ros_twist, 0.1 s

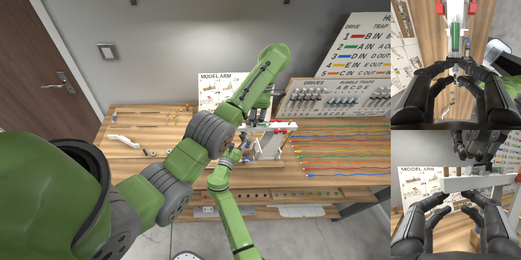R 630 117 176, 99 8 9, 8 -100 1, 20, tips 19 -19 147, 18 18 147, -18 18 146, -18 -18 146. L 647 82 267, -2 2 -100, -87 -49 1, 7, tips 18 12 146, 18 -11 145, -18 -10 146, -18 10 146. Base. Head 29 49. Camera 104 39 768, 58 32 -75, 48 -88 0

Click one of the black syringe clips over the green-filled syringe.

right_twist: {linear: {x: -0.003, y: -0.001, z: 0.002}, angular: {x: 0.00, y: 0.00, z: 0.00}}
right_gripper: {position: 0.021}
right_thumb: {thumb_x: 0.000, thumb_y: 0.000, thumb_z: 0.000}
right_index: {index_x: 0.000, index_y: 0.000, index_z: 0.000}
right_middle: {middle_x: 0.000, middle_y: 0.000, middle_z: 0.000}
right_ring: {ring_x: 0.000, ring_y: 0.000, ring_z: 0.000}
left_twist: {linear: {x: 0.000, y: -0.004, z: 0.007}, angular: {x: 0.00, y: 0.00, z: 0.00}}
left_gripper: {position: 0.012}
left_thumb: {thumb_x: 0.000, thumb_y: 0.000, thumb_z: 0.000}
left_index: {index_x: 0.000, index_y: -0.012, index_z: 0.004}
left_middle: {middle_x: 0.000, middle_y: -0.015, middle_z: 0.003}
left_ring: {ring_x: 0.000, ring_y: 0.015, ring_z: 0.003}
cmd_vel: {linear: {x: 0.000, y: 0.000}, angular: {z: 0.00}}
head: {pan: 0.00, tilt: 0.00}
